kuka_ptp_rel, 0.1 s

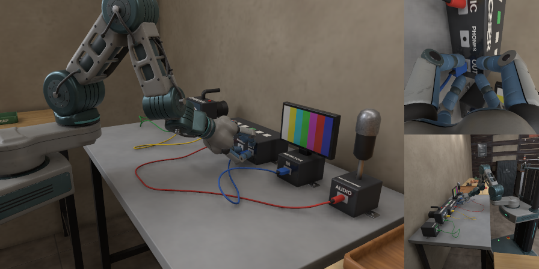R joints 14 62 37 132 -53 -22 -14, 564 -354 61, 83 -27 -48, 6 -82 57, 31, tips 0 -29 158, 23 0 156, 0 21 155, -28 0 158. Torso joints 532. Base. Camera -237 -788 391, 76 57 -31, 60 -80 0

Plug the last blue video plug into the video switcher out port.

GRIP(41.5)
SET_thumb({thumb_x 0.0, thumb_y 1.9, thumb_z -0.1})
SET_index({index_x 1.0, index_y 0.0, index_z 0.2})
SET_middle({middle_x 0.0, middle_y 1.6, middle_z 0.5})
